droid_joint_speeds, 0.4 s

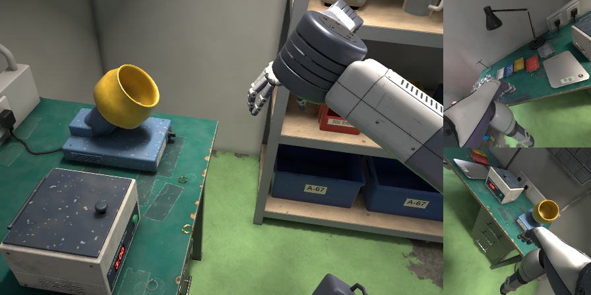R joints 115 39 88 90 100 100 52, 228 -703 178, 0 0 -100, 100 0 0, 96, tips 15 -12 123, 21 106 124, 4 106 125, -13 107 122, -28 104 102. L joints 105 13 -84 105 69 -96 90, 498 -53 260, 0 0 -100, -100 0 0, 96, tips 15 12 123, 21 -106 124, 4 -106 125, -13 -107 122, -28 -104 102. Torso joints 513. Base. Camera 529 -34 672, -19 -73 -66, -98 20 6

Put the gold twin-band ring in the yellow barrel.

[0.00, -0.01, 0.00, 0.01, 0.00, 0.00, 0.00, 0.00, 0.000, 0.000, 0.000, 0.000, 0.000, 0.000, 0.000, 0.000, 0.000, 0.000, 0.000, 0.000, 0.000, 0.000, 0.000, 0.00, 0.01, 0.00, 0.00, 0.00, 0.00, 0.00, 0.00, 0.000, 0.000, 0.000, 0.000, 0.000, 0.000, 0.000, 0.000, 0.000, 0.000, 0.000, 0.000, 0.000, 0.000, 0.000, 0.000, -0.083, -0.231, 0.339]
